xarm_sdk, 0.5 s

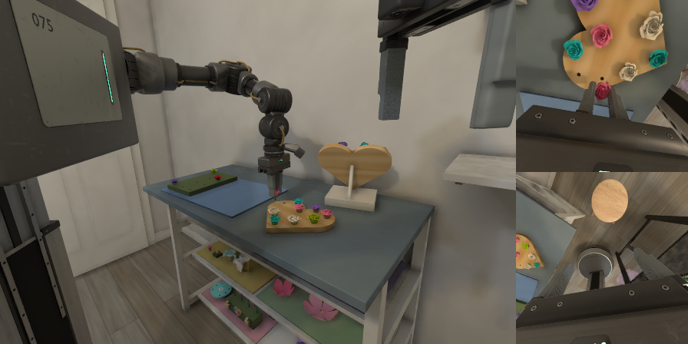R 574 -234 336, 0 0 -100, 0 -100 0, 110. L 488 293 77, 0 0 -100, -70 -71 0, 23. Camera 411 -453 345, 3 97 -26, 100 -4 -5
right.set_servo_cartesian([573.9, -234.3, 336.4, -180.0, 0.0, 0.0])
right.set_gripper_position(850)
left.set_servo_cartesian([488.4, 292.6, 77.2, 179.9, 0.1, -44.4])
left.set_gripper_position(175)

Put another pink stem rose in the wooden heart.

right.set_servo_cartesian([573.8, -234.2, 336.4, -180.0, 0.0, -0.1])
left.set_servo_cartesian([487.5, 293.3, 45.4, 179.9, 0.0, -44.4])
left.set_gripper_position(171)
